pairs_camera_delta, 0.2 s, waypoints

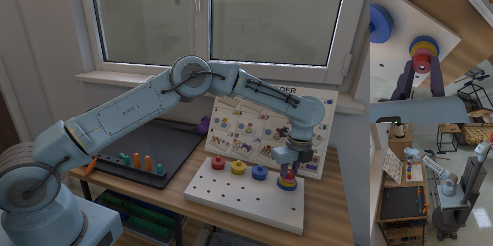R 328 146 718, 3 90 44, 95 -17 27, 28. Base. Camera 532, -3 -90 -44

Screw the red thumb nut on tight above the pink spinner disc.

position x=+0 y=+5 z=-8 rotation rx=+1.3 ry=+35.1 rz=+17.1 grip=-28 | base forward=+0 left=+0 turn_left=+0.0
